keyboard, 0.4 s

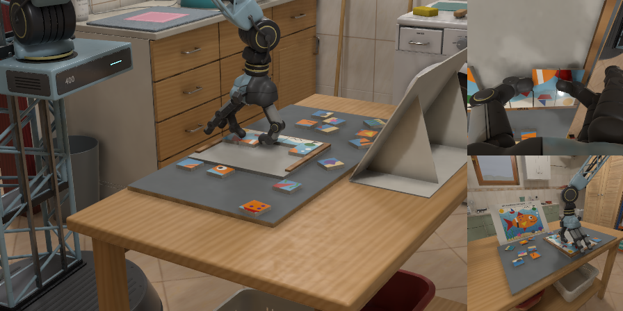R 29 634 1829, -8 100 5, -83 -10 54, 39, tips 0 -33 158, 30 114 165, 0 30 160, -30 114 166. Camera 667, -1 35 94, 100 3 0

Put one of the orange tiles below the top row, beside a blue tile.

> r1 x3 thumb 0 -2 1 middle 0 2 1
